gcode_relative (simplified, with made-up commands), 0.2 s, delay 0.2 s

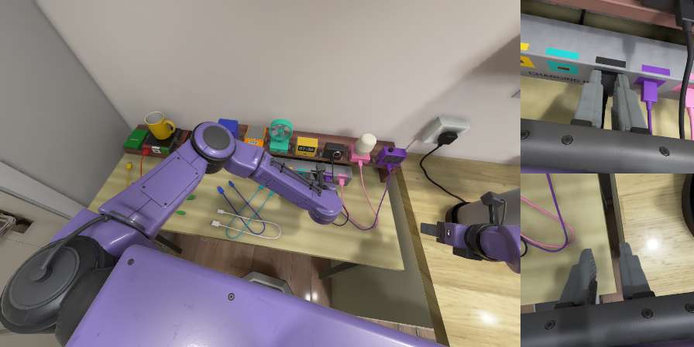R 401 -389 147, 43 5 -90, 12 -99 0, 28. L 535 -71 58, 80 9 -59, 12 -99 0, 16. Base. Head 16 57. Camera 117 19 680, 52 15 -84, 28 -96 0

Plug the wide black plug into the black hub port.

T1 G91 G1 X0.0 Y0.0 Z0.0 A0.0 B0.0 C0.0 S28.6
T2 G91 G1 X0.0 Y0.0 Z0.0 A0.0 B0.0 C0.0 S28.1
